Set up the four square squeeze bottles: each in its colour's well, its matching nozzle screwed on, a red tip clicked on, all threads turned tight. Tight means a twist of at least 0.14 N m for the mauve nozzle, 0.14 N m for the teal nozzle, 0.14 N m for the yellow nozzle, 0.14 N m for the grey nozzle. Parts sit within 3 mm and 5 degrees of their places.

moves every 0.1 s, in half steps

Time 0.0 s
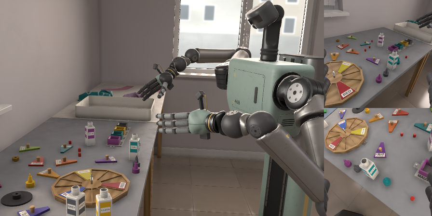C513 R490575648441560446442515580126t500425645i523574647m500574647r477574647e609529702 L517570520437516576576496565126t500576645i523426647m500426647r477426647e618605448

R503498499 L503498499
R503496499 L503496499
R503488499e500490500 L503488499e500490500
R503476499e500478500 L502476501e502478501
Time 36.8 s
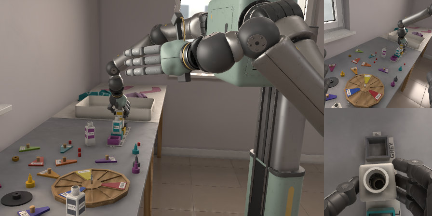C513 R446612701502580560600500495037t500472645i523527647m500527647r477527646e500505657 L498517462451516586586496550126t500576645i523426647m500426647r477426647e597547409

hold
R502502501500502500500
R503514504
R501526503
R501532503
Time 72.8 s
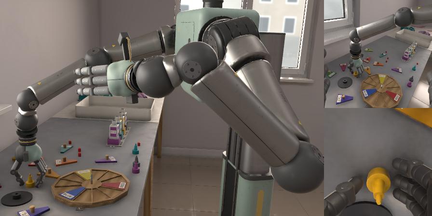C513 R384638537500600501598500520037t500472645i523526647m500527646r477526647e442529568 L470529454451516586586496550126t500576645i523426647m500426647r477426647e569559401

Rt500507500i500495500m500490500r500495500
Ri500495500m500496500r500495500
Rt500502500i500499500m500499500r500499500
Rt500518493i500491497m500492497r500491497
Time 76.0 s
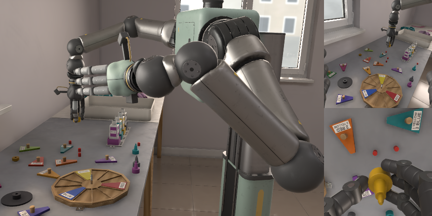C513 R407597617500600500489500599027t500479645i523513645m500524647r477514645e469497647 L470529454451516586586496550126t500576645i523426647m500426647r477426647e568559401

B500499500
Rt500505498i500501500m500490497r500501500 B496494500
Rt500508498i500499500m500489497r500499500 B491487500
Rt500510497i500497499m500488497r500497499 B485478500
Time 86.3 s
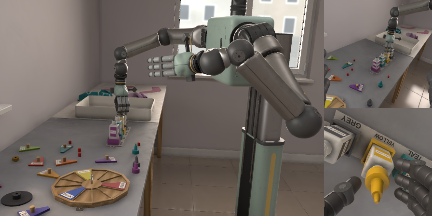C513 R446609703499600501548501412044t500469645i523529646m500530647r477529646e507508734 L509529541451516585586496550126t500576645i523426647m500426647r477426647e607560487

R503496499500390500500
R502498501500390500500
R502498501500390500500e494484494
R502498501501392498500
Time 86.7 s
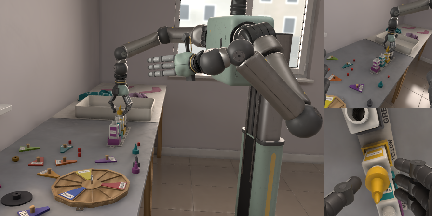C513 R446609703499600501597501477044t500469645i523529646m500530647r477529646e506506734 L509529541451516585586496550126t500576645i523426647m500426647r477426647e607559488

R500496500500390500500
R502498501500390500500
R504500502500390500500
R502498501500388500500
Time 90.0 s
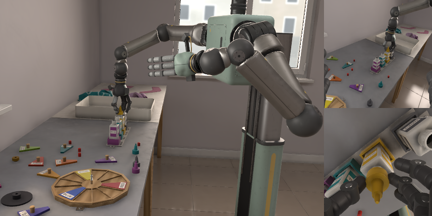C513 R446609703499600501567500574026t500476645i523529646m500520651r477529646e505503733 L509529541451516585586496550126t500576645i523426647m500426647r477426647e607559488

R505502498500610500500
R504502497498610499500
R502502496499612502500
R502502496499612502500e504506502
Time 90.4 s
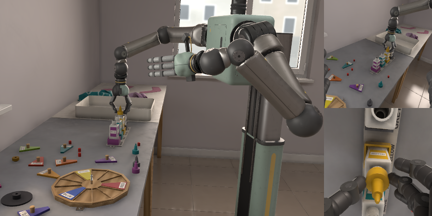C513 R447609703500600501599500511026t500476645i523529646m500520651r477529646e506506733 L509529541451516585586496550126t500576645i523426647m500426647r477426647e607559488

R502502496499612502500
R502502496499610502500
R502502496500612500500
R501502498500612500500
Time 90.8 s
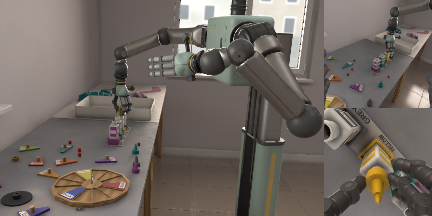C513 R447609702500600501567501426026t500476645i523529646m500520651r477529646e507508734 L509529540451516585586496550126t500576645i523426647m500426647r477426647e607559488

R498504499499612502500
R500504500501610503500e495506497
R500502500502610501500
R497502501500610500500
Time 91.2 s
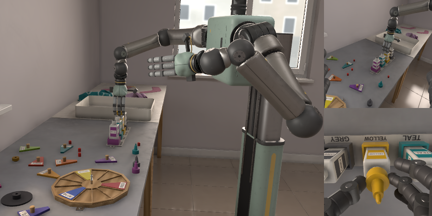C513 R446609702499600501490501400026t500476645i523529646m500520651r477529646e507509734 L509529540451516585586496550126t500576645i523426647m500426647r477426647e607559488

R499504502500612500500
R499504502500612500500
R501502503500610500500e501506498
R501504503500612500500
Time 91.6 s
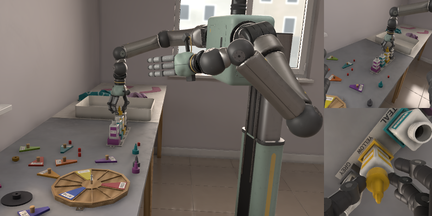C513 R446609702499600501426500433026t500476645i523529646m500520651r477529646e507511734 L509529540451516585586496550126t500576645i523426647m500426647r477426647e607559488

R500504504500612500500
R501502503500610500500
R501502503500610500500
R503502504500602500500e498504499
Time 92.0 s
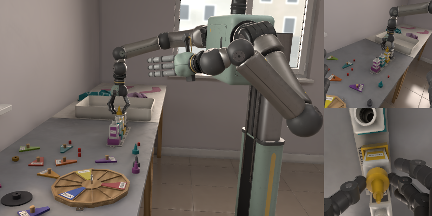C513 R445609702499600501402499520026t500476645i523529646m500520651r477529646e507514734 L509529540451516585586496551126t500576645i523426647m500426647r477426647e608559488

R504502502500564500500
R503502499500522500500
hold
hold
Rt500499500m500486496
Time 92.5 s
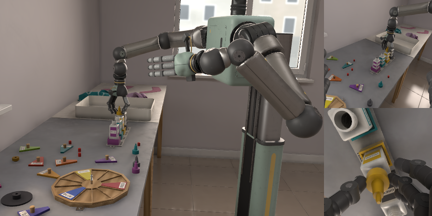C513 R445609703499600501407498538026t500477645i523529646m500520651r477529646e507514734 L509529541451516585586496550126t500576645i523426647m500426647r477426647e607559488

Rm500495499
R504502500500496500500m500501500
R504502502500492500500i500501500r500501500
R502500501500480500500t500502499i500502500m500502500r500502500
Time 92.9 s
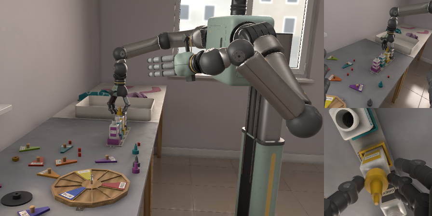C513 R445610703499600501407498536029t500473646i523529646m500520651r477529646e508514734 L509529541451516585586496550126t500576645i523426647m500426647r477426647e607559488

R503498499501462498500t500501500m500502500
R503498499501432498500t500498500i500504500m500503500r500504500
R503500499500406500500t500493500i500507500m500504498r500507500
R504500500500398500500t500494499i500506500m500502496r500505500
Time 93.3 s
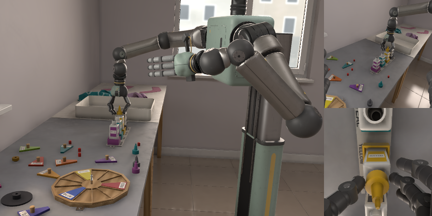C513 R445610703499600501400499498031t500474645i523532646m500523651r477532646e507513734 L509529541451516585586496550126t500576645i523426647m500426647r477426647e607559488

R504498500500394500500i500503500m500503496e498488499
R504498500500394500500i500500501m500504497r500499500
R503498499500394500500i500498501m500506499
R504500500501396498500i500497500r500497500
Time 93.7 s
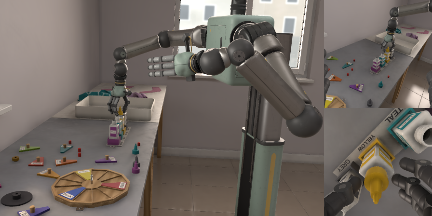C513 R446610703499600501440500420041t500468644i523536647m500527647r477535646e507511734 L509529541451516585586496550126t500576645i523426647m500426647r477426647e607559488

R504500502500396500500i500497500r500497500e496488498
R504500502500394500500i500497500r500497501
R504498500500394500500i500497500r500497500
R504498500500394500500t500501501i500497500r500497500
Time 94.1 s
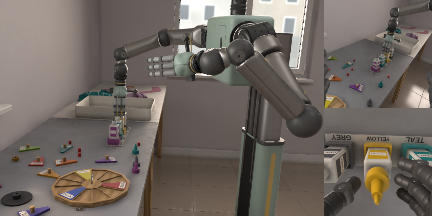C513 R446610703499600501506501400044t500468644i523533647m500529647r477532647e507509734 L509529541451516585586496550126t500576645i523426647m500426647r477426647e607559488

R503498499500394500500i500497500
R503498499500394500500
R502498501500402500500e491488495
R502498501500440500500
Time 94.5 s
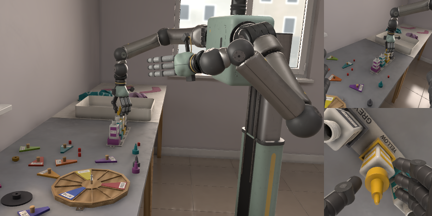C513 R446610703499600500575501434043t500469645i523530647m500530647r477530647e506508734 L509529541451516585586496550126t500576645i523426647m500426647r477426647e607559488

R503498499502480501500
hold
R502500501500500500500
hold
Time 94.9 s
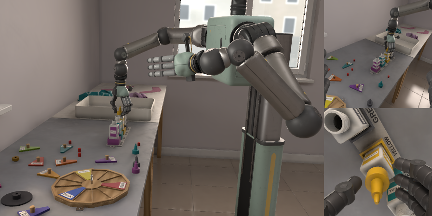C513 R446610703499600501586501449043t500469645i523530647m500530647r477530647e506507733 L509529541451516585586496550126t500576645i523426647m500426647r477426647e607559488

R503498499
Rt500508500i500491500m500492500r500491500
Ri500485500m500487502r500485500
Ri500485500m500487501r500485500
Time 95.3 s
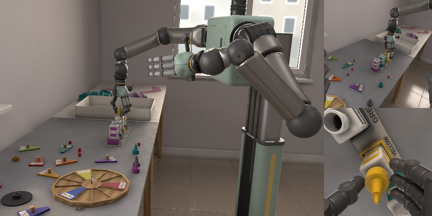C513 R446610703499600501586501449033t500474645i523523647m500524647r477524647e506507733 L509529541451516585586496550126t500576645i523426647m500426647r477426647e607559488

Ri500484499m500486500r500485499
Rt500504499i500486497m500484497r500486497
Rt500506498m500483496
Rt500509497m500484496
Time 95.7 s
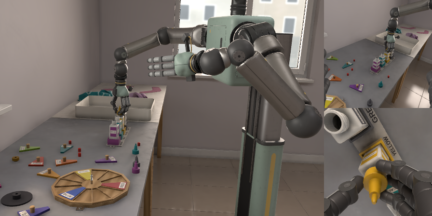C513 R446610703499600501586501449027t500474646i523507645m500518649r477507645e506507733 L509529541451516585586496550126t500576645i523426647m500426647r477426647e607559488

Rt500512496
Rt500516495
Rt500518494
hold
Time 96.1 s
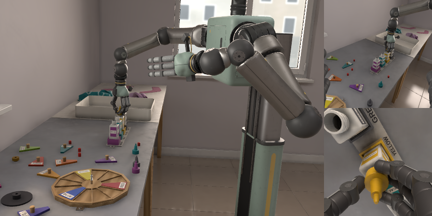C513 R446610703500600501586501449026t500476645i523505644m500519650r477505644e506507733 L509529541451516585586496550126t500576645i523426647m500426647r477426647e607559488

R502500501
hold
R502500501500504500500
R502500501499524502500
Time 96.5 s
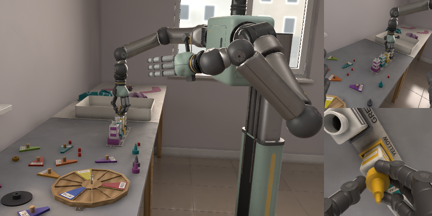C513 R446610703500600500584500446025t500477645i523505644m500520650r477505644e506507733 L509529540451516585586496550126t500576645i523426647m500426647r477426647e607559488

R502500501501546503500
R502500501502568501500
R500500500502584501500
R500500500500590500500
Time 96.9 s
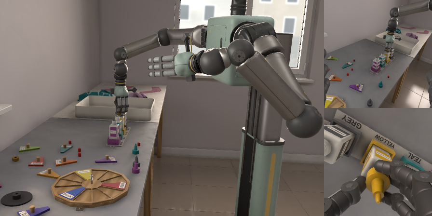C513 R446610703500600501544501410025t500477645i523505644m500520650r477505644e507509734 L509529540451516585586496550126t500576645i523426647m500426647r477426647e607559488

R500500500499590502500e500504500
R502500501501590503500
R502500501502592501500
R504500502500592500500
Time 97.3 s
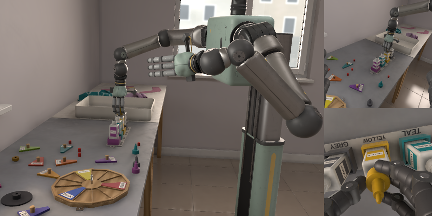C513 R446610702499600500476500403025t500478645i523505644m500521650r477505644e507510734 L509529540451516585586496550126t500576645i523426647m500426647r477426647e607559488

R504500502500590500500
R501500503502586501500
R501500503502582501500e497504496
R502500501500572500500
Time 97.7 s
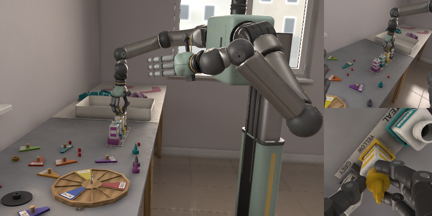C513 R446610703499600501423499436025t500478645i523505644m500521651r477505644e508512734 L509529540451516585586496551126t500576645i523426647m500426647r477426647e607559488

R503500499500560500500
R504500502501552498500
R504500502501544498500
R503500499500534500500
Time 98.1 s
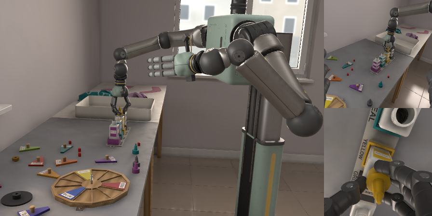C513 R446610703499600501405499468025t500478645i523504644m500521651r477505644e508513734 L509529540451516585586496551126t500576645i523426647m500426647r477426647e608559488

R502498501500490500500
R502498501
hold
hold
hold
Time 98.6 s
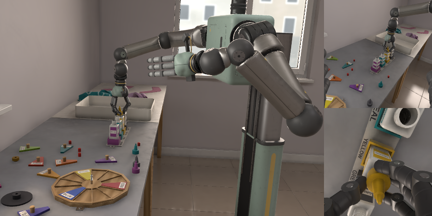C513 R446610703499600500408499461025t500478645i523505644m500521651r477505644e508513734 L509529541451516585586496550126t500576645i523426647m500426647r477426647e608559488

Rt500499500m500488497
Rt500499500m500497499
Rm500501500
Ri500501500r500501500
